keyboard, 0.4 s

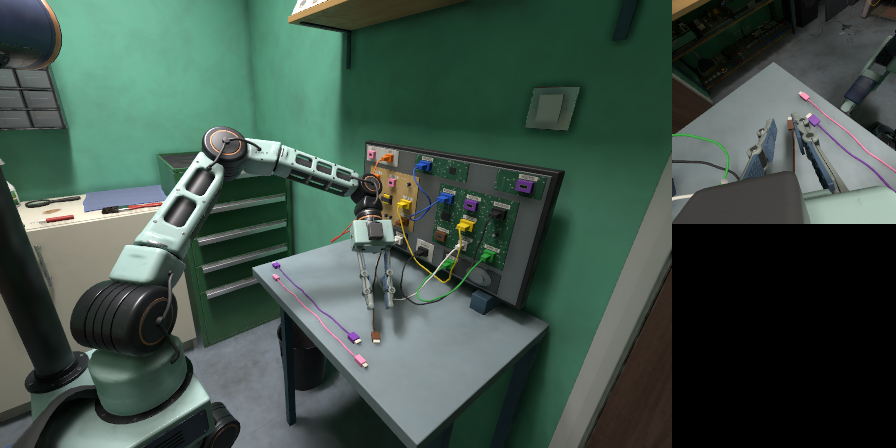R 104 405 572, 8 69 -72, -99 -1 -12, 29. Base. Camera 488, 1 37 93, 100 -2 0

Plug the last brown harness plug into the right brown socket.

> a7 f21 s15 e5
